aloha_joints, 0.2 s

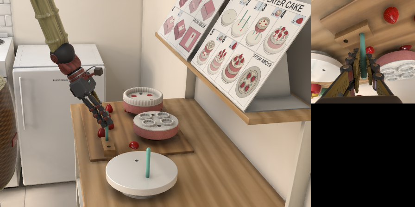R joints -25 -12 82 92 -113 23 -30, 495 113 998, 54 -14 -83, 26 97 1, 11. Torso joints 420. Base. Camera 551 -1205 1611, 8 92 -38, 100 -7 4
[-0.443, -0.213, 1.426, 1.611, -1.972, 0.394, -0.524, 0.08, 0.420, 0.000, 0.000, 0.000]

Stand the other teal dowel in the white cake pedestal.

[-0.424, -0.228, 1.288, 1.727, -1.888, 0.376, -0.617, 0.05, 0.421, 0.000, 0.000, 0.000]
